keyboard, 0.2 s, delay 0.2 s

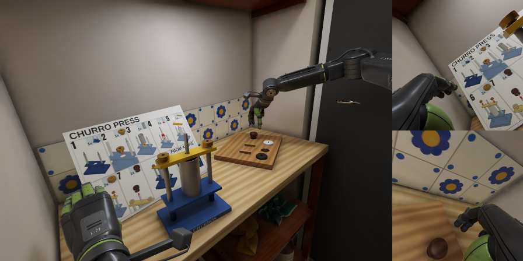R 284 305 916, -1 100 -1, -16 0 99, 70, tips 14 4 124, 23 89 125, 6 89 125, -10 40 66, -21 39 60. L -218 276 303, -45 64 63, 37 77 -52, 96, tips 15 12 123, 21 -106 124, 4 -106 125, -13 -107 122, -28 -104 102. Base. Camera 407, -3 32 95, 100 9 0

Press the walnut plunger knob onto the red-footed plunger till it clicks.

R> a1 f3 x9 thumb 1 5 0 index 0 -4 0 middle 0 -5 0
